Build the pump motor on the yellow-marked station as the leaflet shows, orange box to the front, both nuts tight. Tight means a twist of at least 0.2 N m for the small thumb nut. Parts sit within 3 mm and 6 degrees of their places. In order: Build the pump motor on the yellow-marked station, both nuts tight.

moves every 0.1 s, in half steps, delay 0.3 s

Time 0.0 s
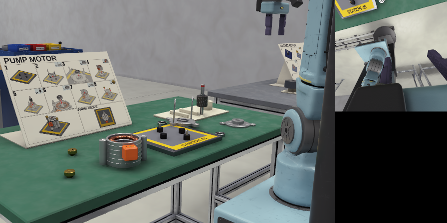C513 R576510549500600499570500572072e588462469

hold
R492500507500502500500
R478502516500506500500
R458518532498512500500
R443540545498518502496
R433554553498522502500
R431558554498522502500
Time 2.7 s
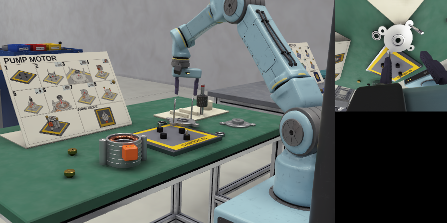C513 R510567600495600495599506509058e554490537

R497536493498500500497
R495556493
R495570493498500500497
R495574495
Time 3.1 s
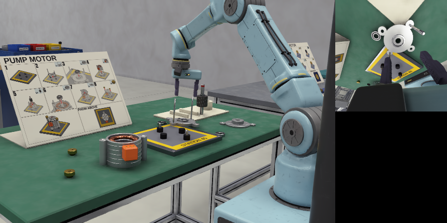C513 R510569600495600495599506510058e554490537

R497572495
R499556496
R500534498500500500497
R502516500
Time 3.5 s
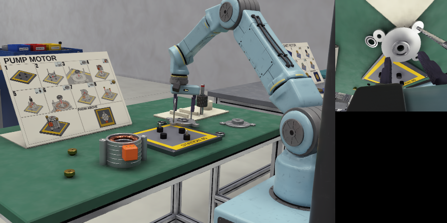C513 R509585598495600493599506510054e552495541

R502506500
hold
R500500500502500500460
R500500500502500500460
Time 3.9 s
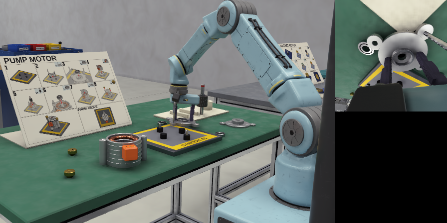C513 R509592598495600493599506510051e550498543

R500500500500500500460
R500500500498500500490
R500500500500500500490
R500500500500500500490
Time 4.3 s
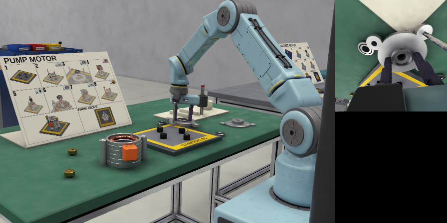C513 R509592598495600494599506510045e550497543

hold
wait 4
R500482498e509490496
R498464489e511480486
R493450468502502498500e506464464
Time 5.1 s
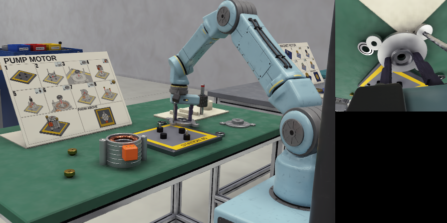C513 R510592598495600494599506510044e550498543

R486446442503504497500
R482460422503506497500
R480478414503506497500
R477488409503506497500
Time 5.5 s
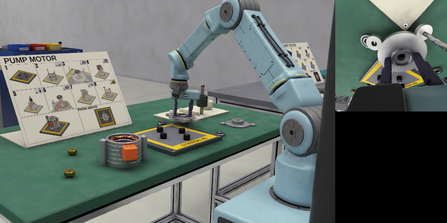C513 R509585595495600494599505509044e552493539

R479490407503506497500
R480492412503506497500
R482496416503506497500
R487504440503504497500
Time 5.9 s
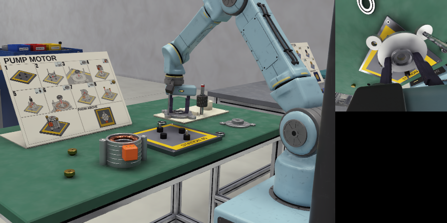C513 R505580579497600497600503505044e550484526

R492512463
R497510485500502498500
R499502496
hold
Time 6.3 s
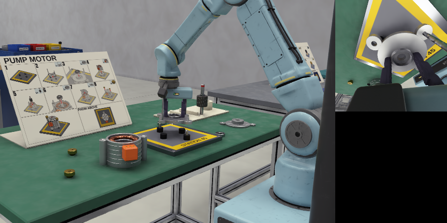C513 R501579559500600500600500500044e548478515

hold
hold
R500502498
R501506496498498500500
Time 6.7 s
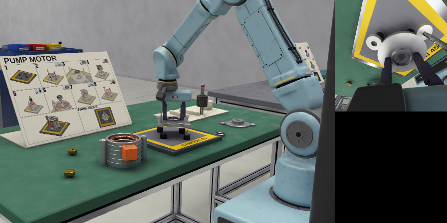C513 R500581557500600500600500500044e548478514

R499508494
R499508494
R499510496
R500510500
R502510500
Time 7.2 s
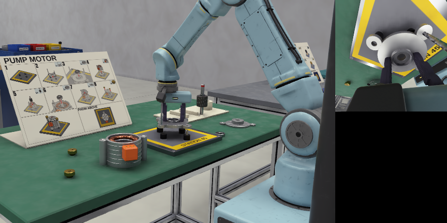C513 R500582556500600499600500500044e547479515

R500508500
R500510500
R500510500
R500510500
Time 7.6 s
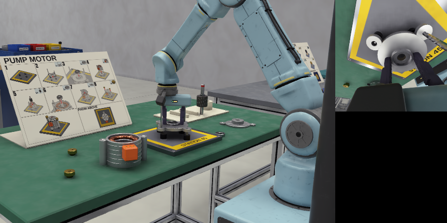C513 R500585556501600499600499500044e546480515

R500508500
hold
hold
R500498500
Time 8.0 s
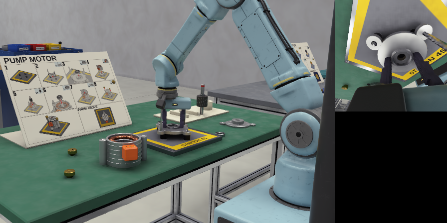C513 R500587556500600499600500500044e545481516

hold
hold
hold
R500500500500500500510
R500500500500500500507
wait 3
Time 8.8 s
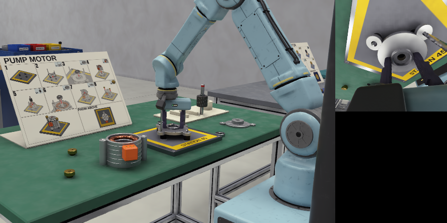C513 R500587556500600499600500500044e545481516

hold
R498484500
R502470498
R535470491
R569480484
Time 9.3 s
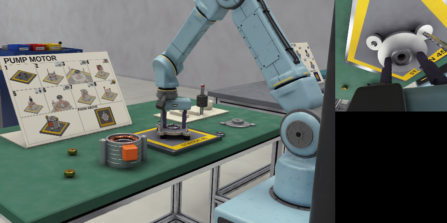C513 R500587556500600499600500500051e545481516

R588490482
R592500483500498500497
R596504492
R595504506500498500500
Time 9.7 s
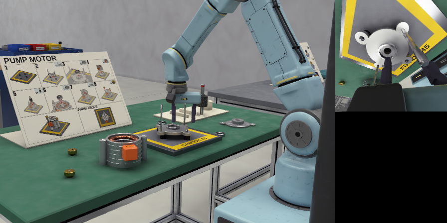C513 R510581553500600499600500500051e551476512

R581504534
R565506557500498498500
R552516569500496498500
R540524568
